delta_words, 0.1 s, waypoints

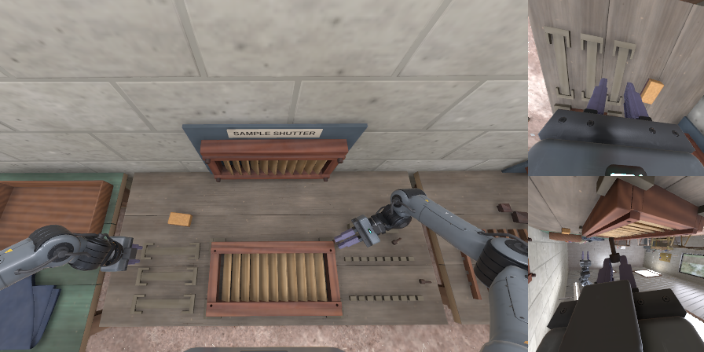R 273 807 58, -84 38 -38, 48 24 -84, 16. L -435 771 16, -2 100 0, 0 0 100, 32. Base. Head 0 69. Camera 943, 0 93 36, 100 0 0

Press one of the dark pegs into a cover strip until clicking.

R left 6 up 7 near 6 tipnear 9 cw 9 close 16 L right 0 ccw 1 tipright 1 B500500500 E502500
